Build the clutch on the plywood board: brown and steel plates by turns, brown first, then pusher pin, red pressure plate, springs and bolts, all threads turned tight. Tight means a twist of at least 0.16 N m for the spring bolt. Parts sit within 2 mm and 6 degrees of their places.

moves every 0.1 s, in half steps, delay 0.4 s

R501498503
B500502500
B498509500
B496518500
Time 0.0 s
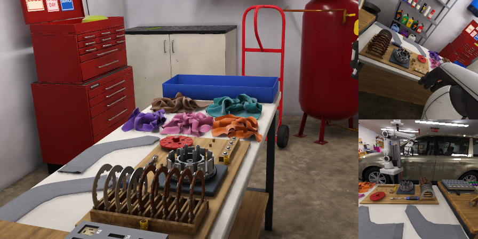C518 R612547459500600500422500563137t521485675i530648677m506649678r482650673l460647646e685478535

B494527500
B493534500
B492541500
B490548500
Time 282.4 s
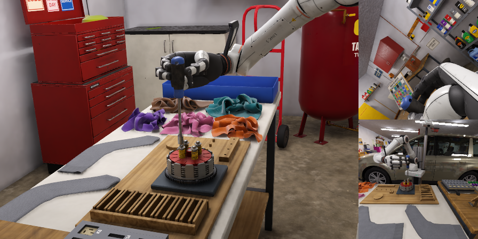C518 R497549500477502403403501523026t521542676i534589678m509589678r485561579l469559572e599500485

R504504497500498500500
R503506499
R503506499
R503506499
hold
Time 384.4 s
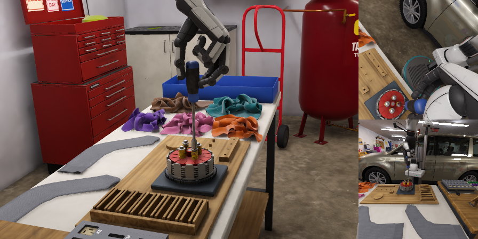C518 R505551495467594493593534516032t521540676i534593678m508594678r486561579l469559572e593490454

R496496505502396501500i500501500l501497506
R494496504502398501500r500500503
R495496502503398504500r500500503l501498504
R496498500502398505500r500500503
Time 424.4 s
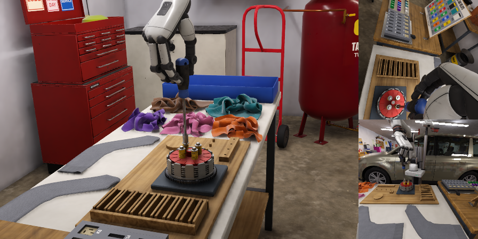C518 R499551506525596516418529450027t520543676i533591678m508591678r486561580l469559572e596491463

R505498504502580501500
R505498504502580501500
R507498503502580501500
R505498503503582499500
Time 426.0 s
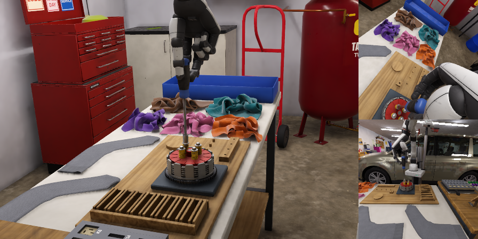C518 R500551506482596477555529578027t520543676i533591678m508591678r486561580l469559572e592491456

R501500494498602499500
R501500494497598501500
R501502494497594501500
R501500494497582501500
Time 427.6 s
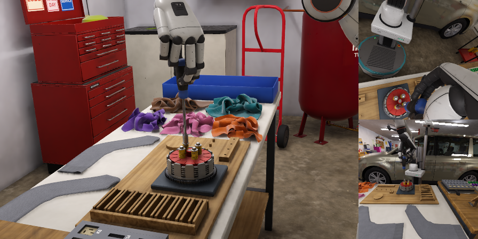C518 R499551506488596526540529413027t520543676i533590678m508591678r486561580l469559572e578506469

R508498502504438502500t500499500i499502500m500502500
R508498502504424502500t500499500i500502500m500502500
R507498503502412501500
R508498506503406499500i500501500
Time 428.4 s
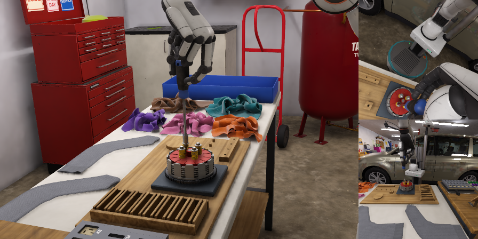C518 R500551506470594515582534454033t520540676i534594678m508594678r486561580l469559572e581501464

R499498506503396499500r500498509l500498504
R497496505502398501500t501499500i500501500r500499507l501498508
R496496505502400501500r500499505
R496496505503396504500r500500503l501499505
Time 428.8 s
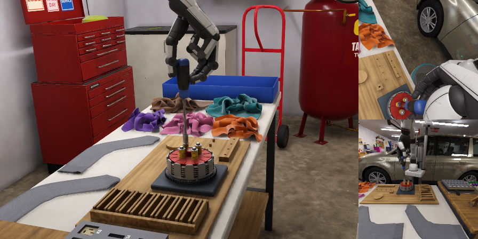C518 R500551507468594490591534525034t520540676i533594678m508594678r486560580l469559573e586496460

R495496502503398504500r500500503l501500503
R496494500503400504500r500500503
R495496497501398503500r500500503
R496496498500400504500
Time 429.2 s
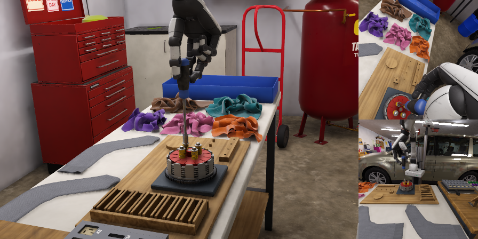C518 R499552507489594468537533587036t521538676i533595678m508595678r486557590l469556582e596489456

R496496498500404504500
R497496496500408504500
R498498495500412504500
R499496493500414504500
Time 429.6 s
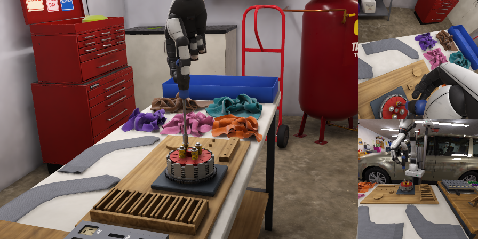C518 R499552506515594469466534587036t521538676i533595678m508595678r486557593l470556584e600487456

R501496494500414504500
R503496495498414504500
R503498495497416501500
R503498495497416501500
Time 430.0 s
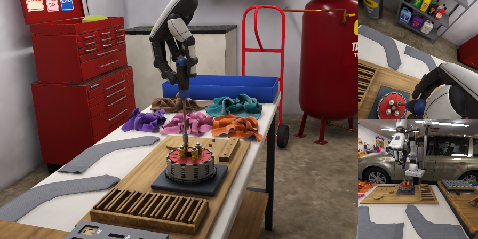C518 R499551506531594485417534545036t521538676i533595678m508595678r486557594l470556584e600487458

R505498494497416501500
R505498494497416501500
R507500495498416499500
R507500495498416499500
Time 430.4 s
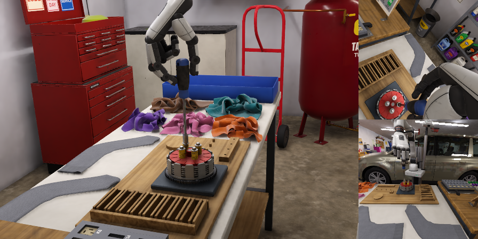C518 R499551506533594504406534492036t521538676i533595678m508595678r486557594l470556584e598489460

R507498495498418499500
R508498497499420497500
R508500497499424497500
R508500497499432497500
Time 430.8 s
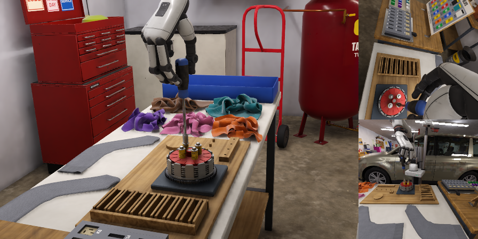C518 R499551506524594524430533437036t521538676i533595678m508595678r486557594l470556584e592493464

R507500499500442496500
R504498500500466496500
R503500499
R503500499499500497500
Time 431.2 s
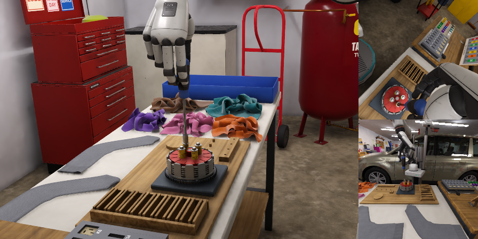C518 R499551506505594533479533408036t521538676i533595678m508595678r486557594l470556584e586498466

hold
hold
Rt500502500i500497500m501496500
Rt500503500i500496500m501495500
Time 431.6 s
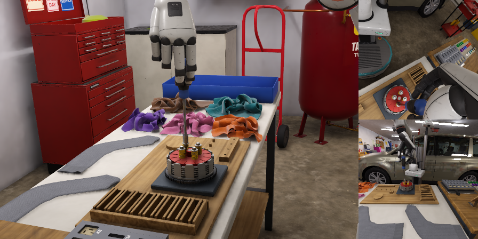C518 R499551506497594533506534406036t521538676i533595678m508595678r486557594l470556584e583501467

Rt500503500i500496500m500495500
R504498500t500498500i500501500m500495500
Ri500501500m500494500
Rt500501500i500499500m500499500
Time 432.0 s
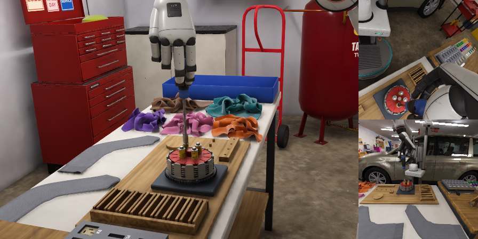C518 R499551506498594533506533406035t521539676i533595678m509594678r486557594l470556584e583501467

R503498499t501509498i500495499m500498498r500500498l500500499
Rt501513498i500494499m499498498r500500496l500500496
Rm499496498r500500496l501500496
Rt500511498i499494499m500494498r500500496l501501496
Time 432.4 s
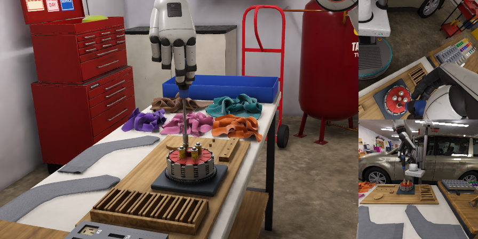C518 R500551506498594533506533406032t521537676i533593678m509587679r486557594l470556584e583501467

R503498499500506500500r500500496l501501496
R500498500500526500500t500512497i499492498m500493497r500500496
R499498502502548501500r500501496l500501497
R497498501502564501500t501513497m500492497r499501496l500501497
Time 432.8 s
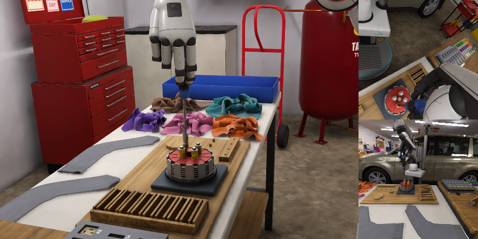C518 R499551506498594533506533406028t522541676i534592678m509589678r486557590l470556581e583501467

R497498501499574502500t501516496i498491498m500491497r499501496l500501497
R498498504501580503500t502518495i498490497r499501497l500501497
R499498506501582503500m499490496r500502497
R499498506501582503500i498491497l500501498
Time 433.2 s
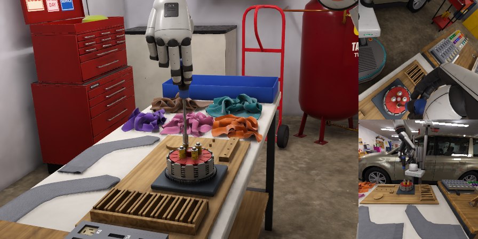C518 R499551506505594533488534407027t521541676i534591678m509588678r487557585l470557577e584500467

R498498508503586504500r500502499
R499498506504586502500
R501498507502586501500m500491497r499502499
R503498508504586502500
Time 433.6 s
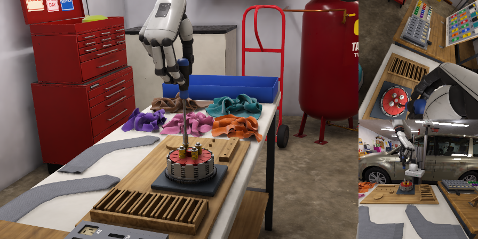C518 R499551506525594523433534434027t521541676i534590678m509588678r486559581l469559573e591494465

R505498507504586502500
R506498505502586501500
R505498507502586501500
R506498505503586499500
